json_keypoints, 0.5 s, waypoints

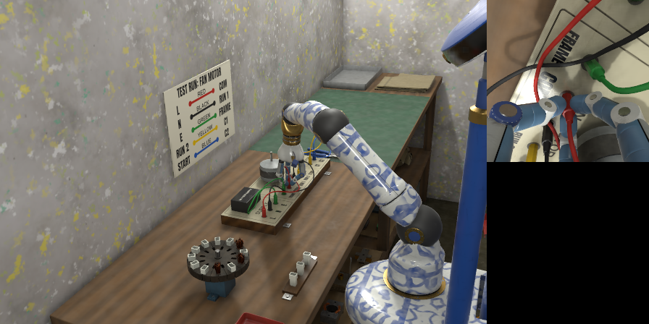R 528 -285 59, 8 -1 -100, 100 -1 8, 5, tips 0 -11 144, 10 5 144, -8 6 143. Base. Camera -85 1209 866, 42 -81 -41, -90 -44 -6
{"arm": {"points": [517.9, -283.6, 178.9, 515.5, -284.6, 58.3, 540.7, -284.8, 60.4], "thumb": [0.0, -10.6, 144.0], "index": [10.0, 5.4, 144.2], "middle": [-8.4, 5.6, 143.4]}, "base": [0.0, 0.0, 0.000]}

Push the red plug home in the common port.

{"arm": {"points": [515.8, -284.3, 184.2, 497.0, -284.8, 61.5, 560.1, -285.2, 68.3], "thumb": [0.0, -30.4, 147.0], "index": [27.1, 15.5, 147.0], "middle": [-27.3, 15.3, 147.3]}}
